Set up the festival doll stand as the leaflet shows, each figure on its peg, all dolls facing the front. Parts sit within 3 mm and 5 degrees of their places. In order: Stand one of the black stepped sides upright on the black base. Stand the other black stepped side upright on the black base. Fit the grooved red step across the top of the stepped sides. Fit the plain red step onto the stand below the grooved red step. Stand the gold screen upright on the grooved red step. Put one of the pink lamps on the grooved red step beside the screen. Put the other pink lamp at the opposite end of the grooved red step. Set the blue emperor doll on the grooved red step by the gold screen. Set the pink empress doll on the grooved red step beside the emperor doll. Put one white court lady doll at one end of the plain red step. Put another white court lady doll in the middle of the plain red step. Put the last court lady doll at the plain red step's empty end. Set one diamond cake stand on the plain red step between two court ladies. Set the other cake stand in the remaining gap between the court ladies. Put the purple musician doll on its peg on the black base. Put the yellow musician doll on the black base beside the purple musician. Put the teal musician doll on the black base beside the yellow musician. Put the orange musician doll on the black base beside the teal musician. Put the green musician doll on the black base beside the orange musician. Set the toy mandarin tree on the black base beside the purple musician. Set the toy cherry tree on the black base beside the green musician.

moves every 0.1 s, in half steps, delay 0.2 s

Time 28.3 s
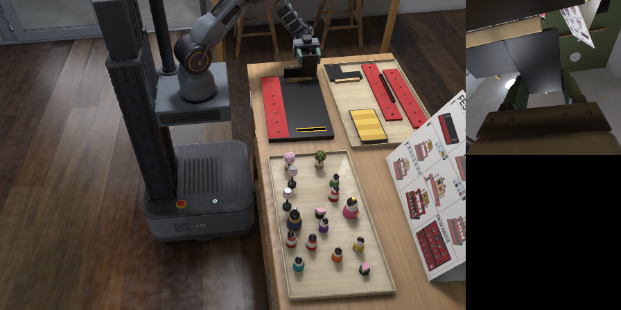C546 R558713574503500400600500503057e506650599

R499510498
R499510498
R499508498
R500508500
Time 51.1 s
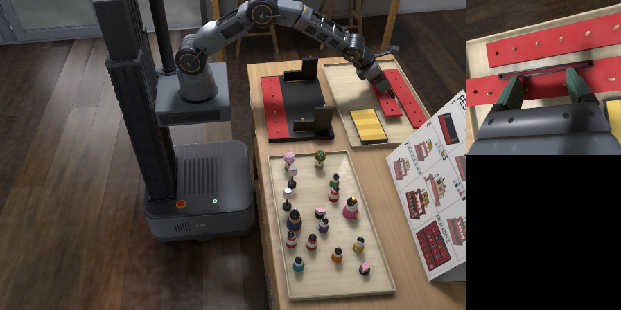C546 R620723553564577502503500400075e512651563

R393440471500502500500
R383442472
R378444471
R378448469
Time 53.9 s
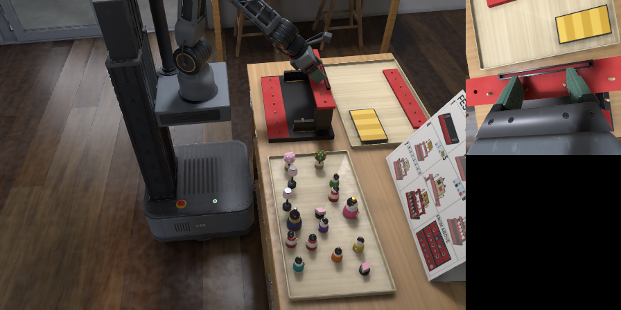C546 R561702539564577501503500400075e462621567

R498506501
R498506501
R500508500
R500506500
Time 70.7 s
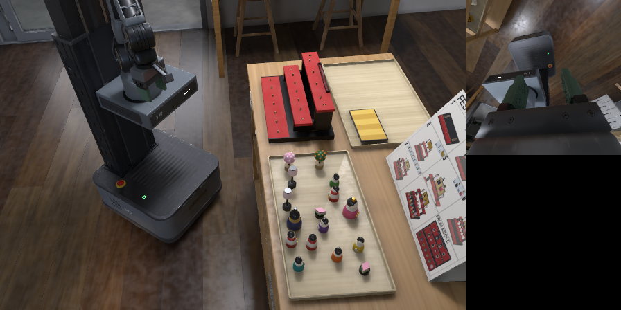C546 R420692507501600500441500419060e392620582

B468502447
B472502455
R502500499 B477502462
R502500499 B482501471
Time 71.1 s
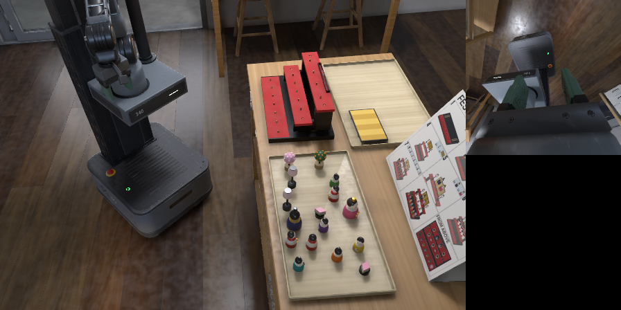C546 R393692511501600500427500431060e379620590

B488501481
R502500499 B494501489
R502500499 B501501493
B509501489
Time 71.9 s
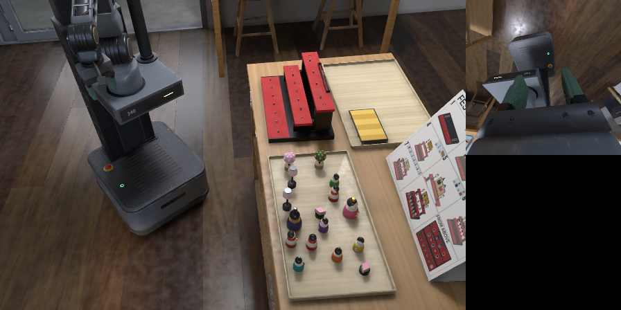C546 R382692510501600500420500440060e375620593

B551497438
B557496433
R499502498 B562496429
B565495425
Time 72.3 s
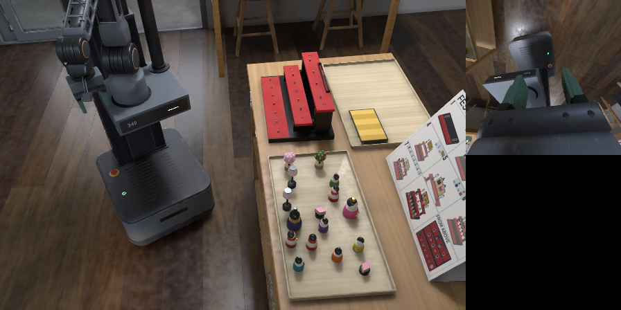C546 R379692492500600500412500453060e384620576

B567494423
B568494424
B567494428
B565495431
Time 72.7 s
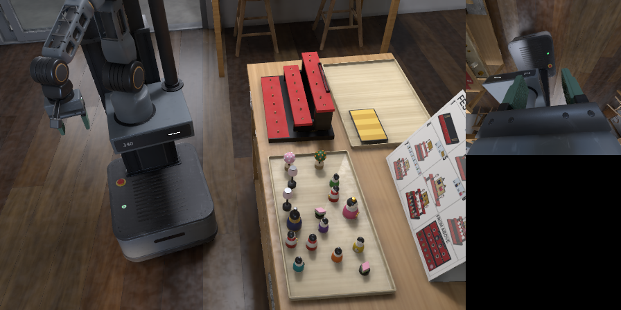C546 R368692463500600500403500478060e395620540

B562495435
B557495440
B551496447
B544497457
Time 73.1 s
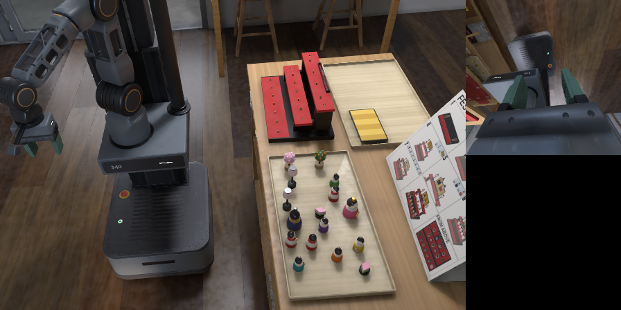C546 R355692445500600500400500496060e396620519

B536497465
B527498472
B518498484
R502498501 B508498494
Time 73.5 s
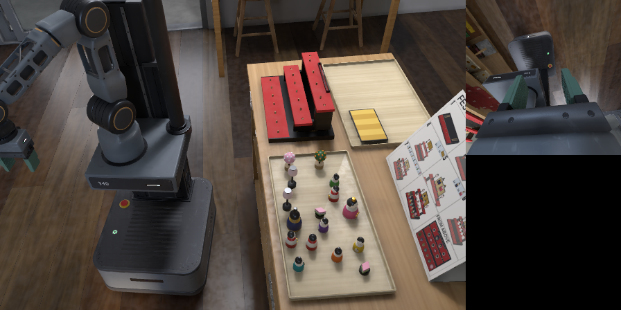C546 R343692431500600500401500511060e394620495

B502498501
B501498506
B504498511
B506499518
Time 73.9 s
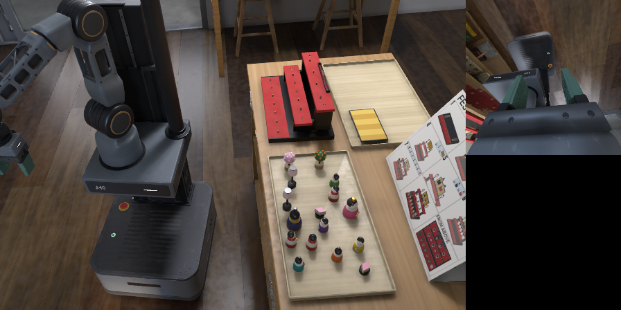C546 R343692429500600500401500511060e394620493

B508499527
B510499534
R501500498 B512499539
B514499547
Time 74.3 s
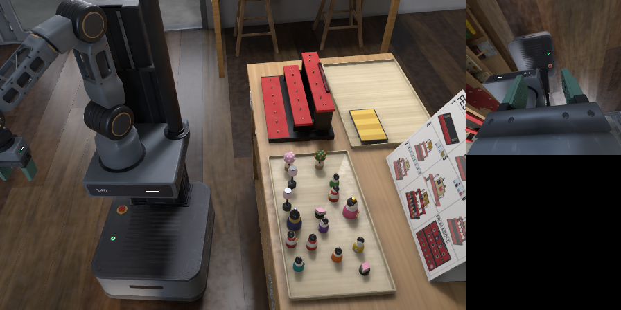C546 R348692423500600500400500504060e394620490

B516499554
B518500561
B519500567
B520500572
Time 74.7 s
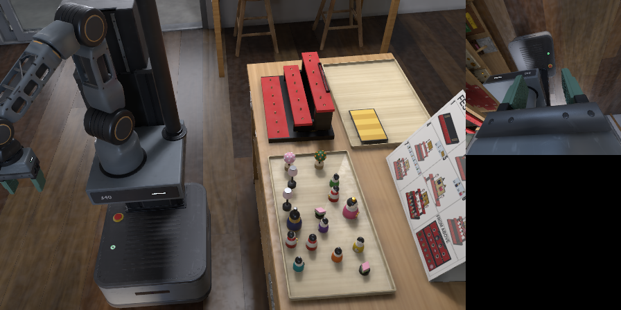C546 R359692411500600500400500491060e396620484

B522501576
B524501581
B524501584
B525502588
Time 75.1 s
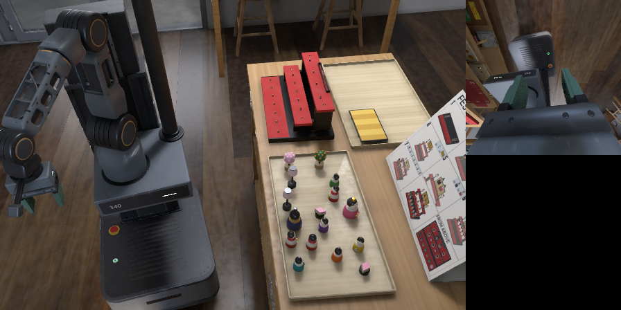C546 R378692397500600500404500472060e399620475

B526502591
R502500499 B527502592
B528503593
B528503595
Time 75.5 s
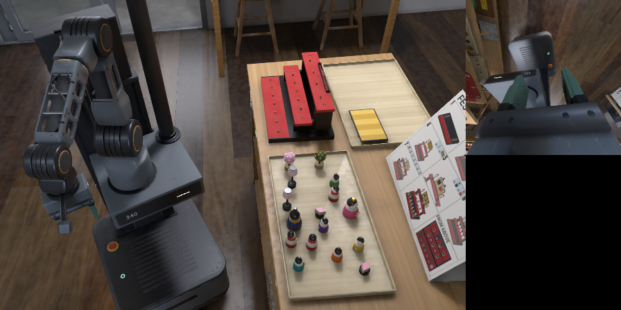C546 R403692385500600500414500450060e406620467

B528503594
R500500500 B528503593
B529504593
B528504591
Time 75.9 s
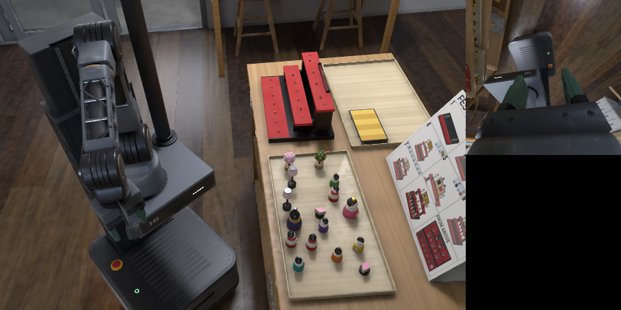C546 R434692380500600500430500429060e415620460

B528504588
B527504584
B526504580
B525503576
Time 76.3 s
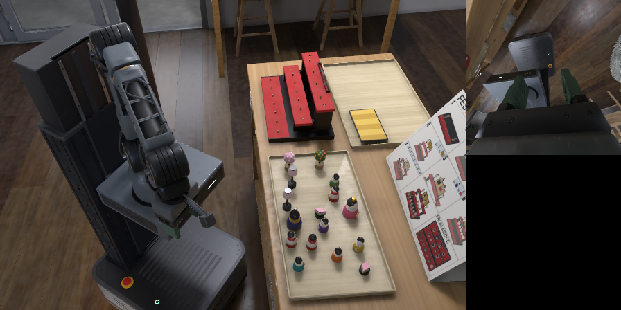C546 R461692383500600500448500414060e423620456

B524503572
B523503569
B522503565
B521503559
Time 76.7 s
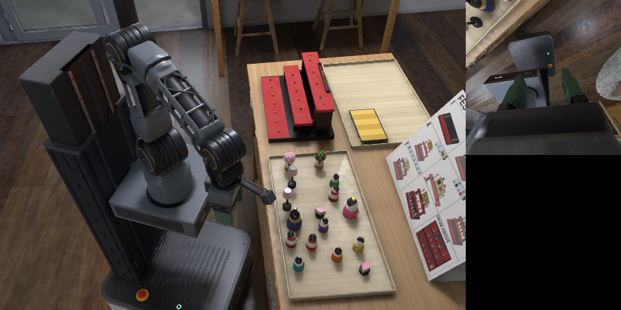C546 R488692391500600500470500405060e433620453

B519503555
B517502550
R498500499 B516502546
B514502542
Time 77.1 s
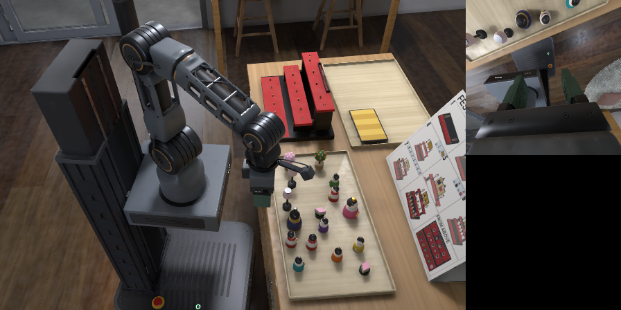C546 R507692403500600500489500401060e442620453

B512502537
B510502531
B508502526
B506502520
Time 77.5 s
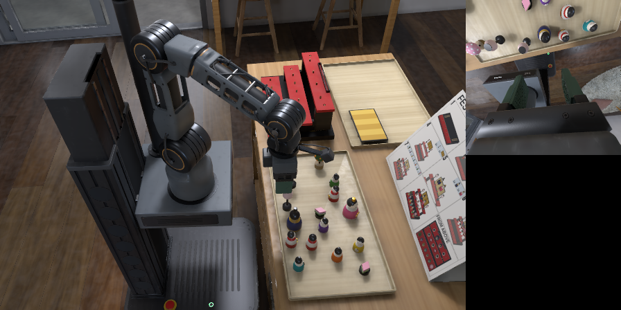C546 R519692413500600500502500400060e449620454

B504502514
R499500498 B503502509
hold
hold
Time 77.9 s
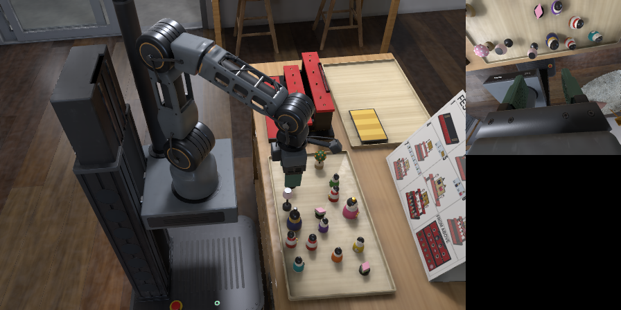C546 R523692416500600500506500400060e451620455

hold
hold
R503508503500502500500 B500500500
R506514509500504500500
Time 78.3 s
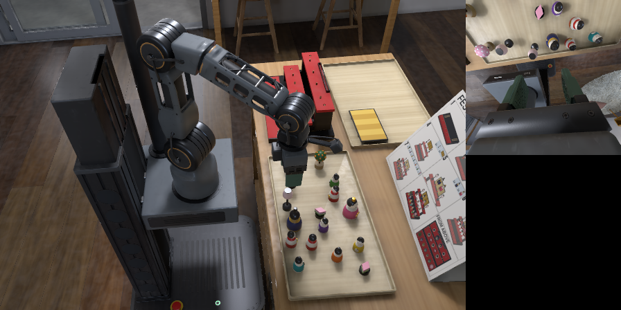C546 R523692416500600500506500400060e452620455

R519520524500512500500
R534524541500520500500
R551528559500530500500
R563528574500538500534
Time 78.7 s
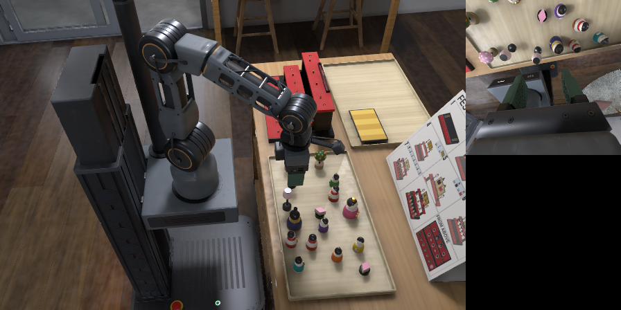C546 R528696421500600500497500400060e454620453

R573528586500542500500
R576528591500546500500
R576528591502548499500
R578528591501546498500
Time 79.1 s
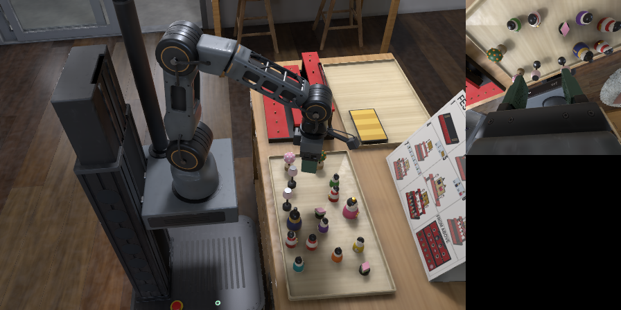C546 R543703439499600500466499406061e466621451

R579530593499546498500
R579530593500546500500
R578528591502546499500
R579528593501546498500
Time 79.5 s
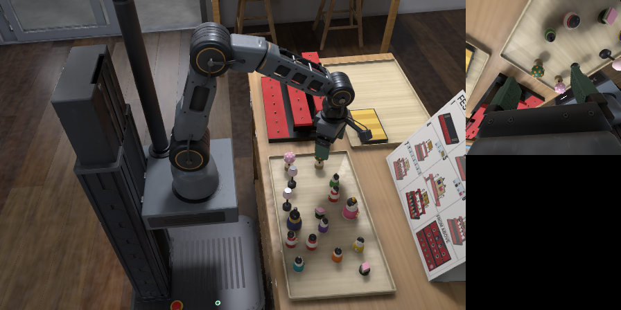C546 R558708457499600499439499421093e478623453

R579530593501546498500
R578530591501548498500
R578530591500548500500
R578528591500546500500
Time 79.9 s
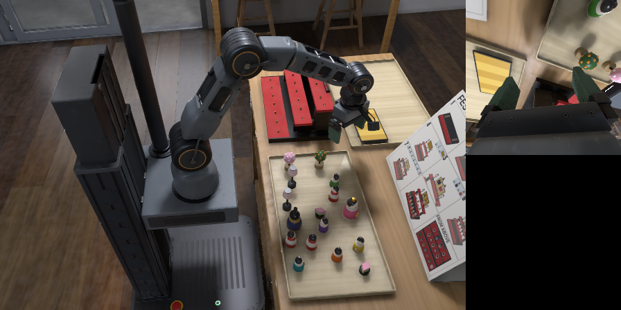C546 R575715477500600500415500447094e496632460

R576530589501544498500
R570528583501542498500
R557528565499534498500
R544526548499524498500
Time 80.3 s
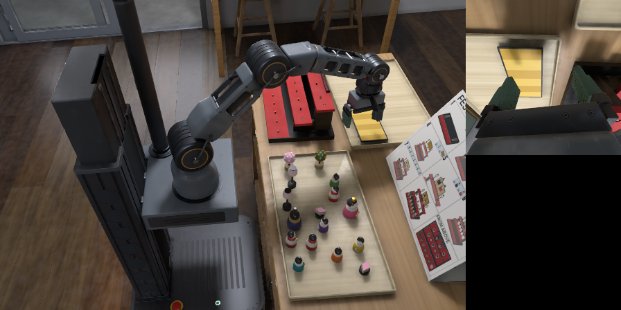C546 R593722499499600500402499482094e515651473

R526520528502514499500
R513516511502506499500
R505508503
hold
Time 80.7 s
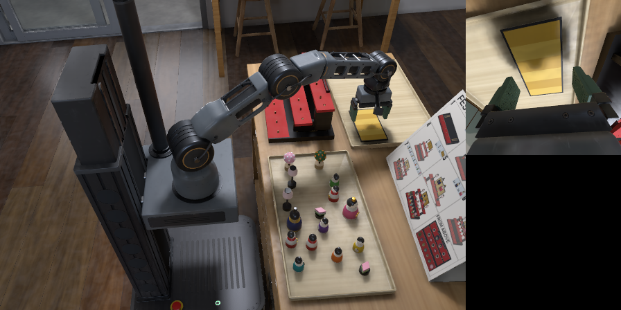C546 R599727506499600500400499495094e521662477

hold
hold
R500500500500502500500
hold
hold
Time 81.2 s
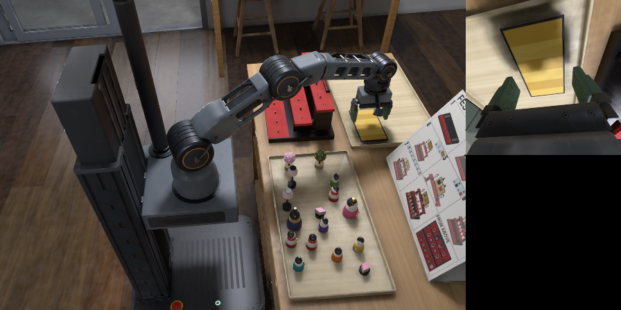C546 R599727506500600500400500495094e521662477

R502504499
R502510499
R504520499
R504530499
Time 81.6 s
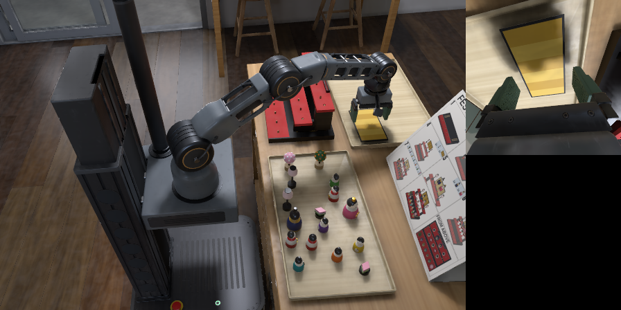C546 R600728506500600500400500496094e522663477

R502532499
R500528500
R500520500
R502512499
